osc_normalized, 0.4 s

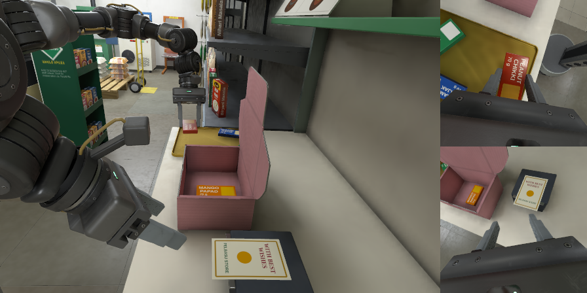R 514 -78 146, 53 43 -73, 63 -78 0, 63. L 438 474 75, 12 -45 -89, -97 -24 -1, 49. Base. Camera 603 -347 405, -6 89 -44, 99 10 6

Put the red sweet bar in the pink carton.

[0.000, 0.000, 0.000, 0.000, 0.000, 0.000, -0.15, 0.085, -0.277, 0.131, 0.003, 0.009, 0.395, 0.16, 0.000, 0.000, 0.000]
